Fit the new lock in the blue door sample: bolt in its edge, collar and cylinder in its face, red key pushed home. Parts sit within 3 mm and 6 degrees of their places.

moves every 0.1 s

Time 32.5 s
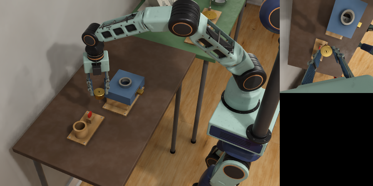C546 R454781526499600500599501511046e530674500

R528490532500517499500e513487504
R528489532500518499500
R528489532500518500500
R528490533501517500500
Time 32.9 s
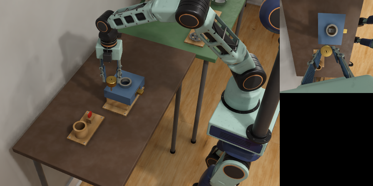C546 R466777540499600500599501485046e537668503

R528491531500516499500
R525497527500516499500
R520504523500514500500
R512510514501509500500
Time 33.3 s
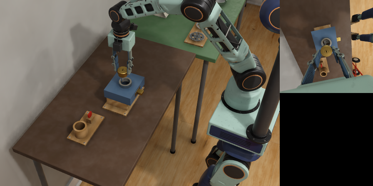C546 R477776552499600500592500462046e541665506

R504511505501505499500
R501507501
R500502500500500500500
hold
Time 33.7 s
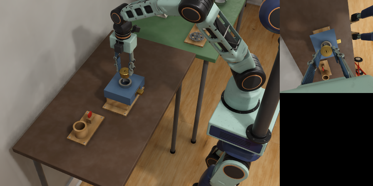C546 R478779554500600500591500458046e539666506

hold
hold
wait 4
R500504500
R501509501
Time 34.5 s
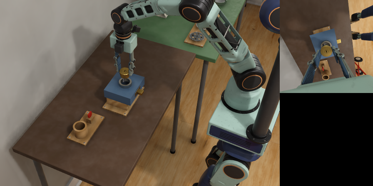C546 R478780554500600500591500458046e539667506

R501513501
R501513500
R500512500
R500510500
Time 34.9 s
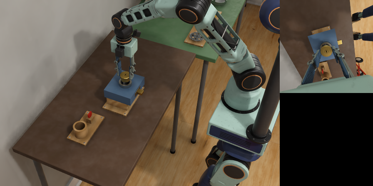C546 R479786554500600500591500458046e537668507

R500508500
R500506500
R500505500
R500506500
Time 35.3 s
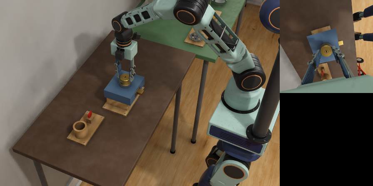C546 R479789554500600500591500458046e535670508

R500506500
R500506500
R500506500
R500505500
